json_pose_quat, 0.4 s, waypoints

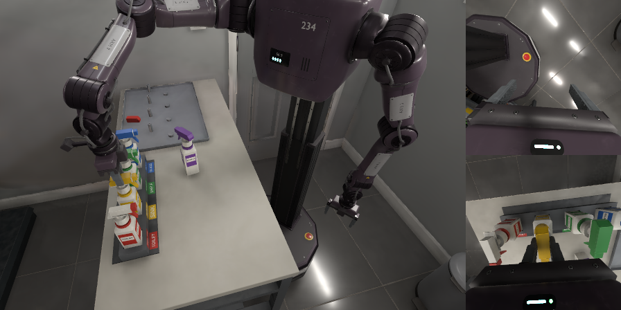R 583 -284 1050, -1 0 -100, -64 -77 1, 23. L -59 280 568, -1 0 -100, 0 100 0, 110. Base. Camera 779 290 1625, -57 -44 -69, -61 80 0
{"right": {"position": [0.583, -0.284, 1.050], "rotation": [0.002, 0.941, -0.340, -0.004], "gripper": 0.023}, "left": {"position": [-0.059, 0.280, 0.568], "rotation": [0.006, 0.000, -1.000, 0.001], "gripper": 0.110}, "base": [0.000, 0.000, 0.000]}

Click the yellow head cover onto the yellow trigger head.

{"right": {"position": [0.584, -0.284, 1.050], "rotation": [0.001, 0.939, -0.343, -0.005], "gripper": 0.038}, "left": {"rotation": [0.007, 0.000, -1.000, 0.002]}}
